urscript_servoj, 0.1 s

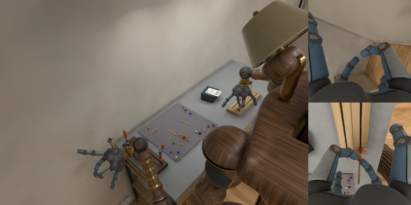R joints 105 74 -101 120 71 -89 -117, 419 -584 934, 0 0 -100, -70 72 1, 12, tips 0 -16 162, 116 0 177, 0 16 162, -118 0 176. L joints 68 22 -74 123 -43 -98 127, 646 508 1066, 43 83 -36, 79 -54 -28, 12, tips 0 16 163, 144 0 159, 0 -16 163, -143 0 160. Torso joints 392. Base. Camera -98 653 2023, 60 -49 -63, -69 -72 -10
servoj([1.8270, 1.2929, -1.7554, 2.0914, 1.2422, -1.5551, -2.0490]) # right
rq_move(240) # right
set_thumb([0.000, -0.016, 0.162]) # right
set_index([0.116, 0.000, 0.177]) # right
set_middle([0.000, 0.016, 0.162]) # right
set_ring([-0.118, 0.000, 0.176]) # right
servoj([1.1866, 0.3805, -1.2991, 2.1417, -0.7501, -1.7020, 2.2152]) # left
rq_move(239) # left
set_thumb([0.000, 0.016, 0.163]) # left
set_index([0.144, 0.000, 0.159]) # left
set_middle([0.000, -0.016, 0.163]) # left
set_ring([-0.143, 0.000, 0.160]) # left
set_torso([0.392])
set_base([0.000, 0.000, 0.0000])

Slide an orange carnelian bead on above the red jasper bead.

servoj([1.8337, 1.2732, -1.7859, 2.0844, 1.2008, -1.5330, -2.0514]) # right
rq_move(255) # right
set_thumb([0.000, -0.012, 0.159]) # right
set_middle([0.000, 0.010, 0.158]) # right
set_ring([-0.118, 0.000, 0.177]) # right
servoj([1.1879, 0.3798, -1.2999, 2.1416, -0.7506, -1.7010, 2.2153]) # left
set_index([0.146, 0.000, 0.157]) # left
set_middle([0.000, -0.015, 0.162]) # left
set_ring([-0.147, 0.000, 0.156]) # left
set_base([0.000, 0.000, 0.0004])
